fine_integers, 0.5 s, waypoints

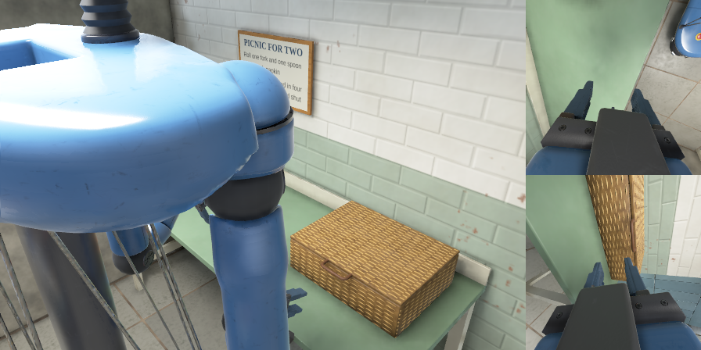R 392 -49 943, 93 -2 -37, 37 -1 93, 40. L 425 338 1041, 34 0 -94, -94 0 -34, 71. Base. Camera -232 -594 1772, 60 65 -47, 72 -69 -3
39217,-4941,94311,14967,14582,9949,3981,42465,33750,104121,-20344,20274,-3562,7120,0,0,0

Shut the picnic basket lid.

39111,-4945,94363,14976,14575,9962,3981,42361,33748,104170,-20338,20268,-3574,7120,0,0,0
